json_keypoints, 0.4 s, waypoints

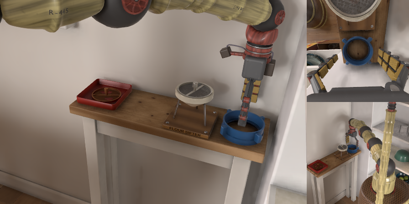R 669 -576 71, 0 0 -100, 98 -19 0, 131. Camera -123 -457 538, 85 15 -50, 19 -98 3
{"arm": {"points": [668.8, -576.4, 190.5, 594.3, -562.0, 70.7, 742.8, -590.0, 70.3]}}

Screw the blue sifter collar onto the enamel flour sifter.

{"arm": {"points": [672.1, -579.0, 144.9, 597.3, -565.1, 25.3, 746.0, -591.8, 24.6]}}
